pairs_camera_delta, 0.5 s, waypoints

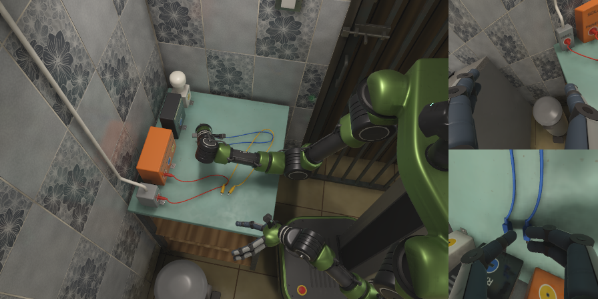R -93 -45 1544, -12 10 99, 6 99 -9, 14, tips 0 -19 144, 12 12 131, -12 12 131. L 47 294 1206, -96 19 21, 9 -49 87, 126, tips 0 75 145, 12 -74 147, -12 -74 147. Base. Camera 2156, -2 -46 -89

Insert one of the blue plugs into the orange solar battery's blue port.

R: position x=+0 y=+5 z=+8 grip=+2 thumb thumb_x=+0 thumb_y=-2 thumb_z=+1 index index_x=+0 index_y=+0 index_z=+0 middle middle_x=+0 middle_y=+0 middle_z=-1 | L: rotation rx=+0.1 ry=-0.1 rz=+0.0 | base forward=+0 left=+0 turn_left=+0.0
